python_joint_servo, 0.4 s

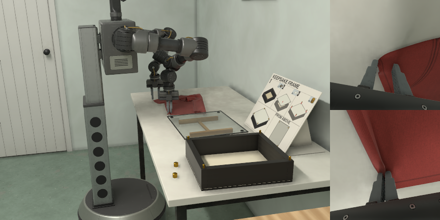R joints 83 4 -122 123 -66 -23 -50, 316 -88 14, 0 0 -100, 97 -24 0, 4. L joints 84 23 -128 138 -64 -33 95, 289 210 25, 0 0 -100, 97 -23 0, 30. Torso joints 771. Base. Camera -114 -2042 639, 19 94 -29, 98 -21 -4
right.servo_j([1.444, 0.071, -2.121, 2.148, -1.159, -0.403, -0.873])
right.gripper.move(0.004)
left.servo_j([1.464, 0.402, -2.235, 2.401, -1.121, -0.576, 1.660])
left.gripper.move(0.030)
torso.move(0.771)
base.move(0.000, 0.000, 0.000)

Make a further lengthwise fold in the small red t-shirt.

right.servo_j([1.438, 0.073, -2.123, 2.140, -1.155, -0.406, -0.884])
right.gripper.move(0.002)
left.servo_j([1.446, 0.395, -2.247, 2.414, -1.127, -0.625, 1.682])
left.gripper.move(0.035)
